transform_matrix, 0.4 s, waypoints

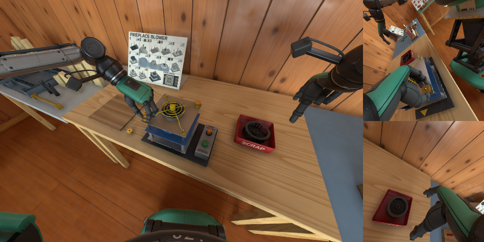R 439 -322 227, 0 0 -100, 82 -57 0, 96, tips 15 -12 123, 23 106 124, 6 106 126, -10 40 66, -22 39 60. L 433 161 166, 2 0 -100, 22 97 0, 18, tips 15 -29 124, 25 -61 125, 6 -62 125, -10 -43 56, -22 -42 51. Base. Head 4 41. Camera 144 6 481, 65 5 -75, 7 -100 -1
right matrix: 0.570 0.821 -0.004 0.439 0.821 -0.570 -0.002 -0.322 -0.004 -0.002 -1.000 0.227; gripper: 0.096; thumb: 0.015 -0.012 0.123; index: 0.023 0.106 0.124; middle: 0.006 0.106 0.126; ring: -0.010 0.040 0.066; little: -0.022 0.039 0.060
left matrix: -0.975 0.222 0.015 0.433 0.222 0.975 -0.003 0.161 -0.015 0.001 -1.000 0.166; gripper: 0.018; thumb: 0.015 -0.029 0.124; index: 0.025 -0.061 0.125; middle: 0.006 -0.062 0.125; ring: -0.010 -0.043 0.056; little: -0.022 -0.042 0.051
base: 0.000 0.000 0.000
head: 0.070 0.717

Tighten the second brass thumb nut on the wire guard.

right matrix: 0.570 0.821 -0.003 0.438 0.821 -0.570 -0.002 -0.322 -0.003 -0.002 -1.000 0.228; middle: 0.006 0.107 0.125; little: -0.021 0.039 0.060
left matrix: -0.918 0.397 0.012 0.431 0.397 0.918 -0.007 0.161 -0.014 -0.002 -1.000 0.167; gripper: 0.004; thumb: 0.012 -0.038 0.122; index: 0.023 -0.056 0.125; middle: 0.007 -0.059 0.124; ring: -0.011 -0.042 0.056
